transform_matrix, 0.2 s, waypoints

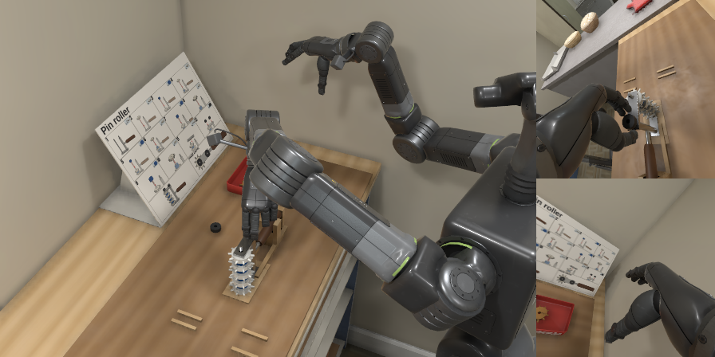R 597 -183 331, 38 0 -92, 92 0 38, 96, tips 15 -12 123, 21 106 124, 4 106 125, -13 107 122, -28 104 102. L 470 173 160, 0 0 -100, 58 -81 0, 34, tips 16 -22 124, 23 -71 126, 7 -71 126, -10 -41 66, -21 -39 60. Base. Camera -148 914 1100, 47 -61 -64, -78 -62 1
right matrix: 0.000 0.923 0.385 0.597 1.000 0.002 -0.005 -0.183 -0.005 0.385 -0.923 0.331; gripper: 0.096; thumb: 0.015 -0.012 0.123; index: 0.021 0.106 0.124; middle: 0.004 0.106 0.125; ring: -0.013 0.107 0.122; little: -0.028 0.104 0.102
left matrix: 0.812 0.583 -0.001 0.470 0.583 -0.812 -0.001 0.173 -0.001 0.000 -1.000 0.160; gripper: 0.034; thumb: 0.016 -0.022 0.124; index: 0.023 -0.071 0.126; middle: 0.007 -0.071 0.126; ring: -0.010 -0.041 0.066; little: -0.021 -0.039 0.060
base: 0.000 0.000 0.000

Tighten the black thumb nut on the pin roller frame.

right matrix: -0.001 0.923 0.384 0.598 1.000 0.003 -0.006 -0.183 -0.007 0.384 -0.923 0.331
left matrix: 0.815 0.580 -0.002 0.470 0.580 -0.815 -0.002 0.173 -0.003 0.000 -1.000 0.159; gripper: 0.019; thumb: 0.015 -0.027 0.124; index: 0.023 -0.066 0.125; middle: 0.007 -0.067 0.125; ring: -0.010 -0.041 0.065
base: 0.000 0.000 -0.001
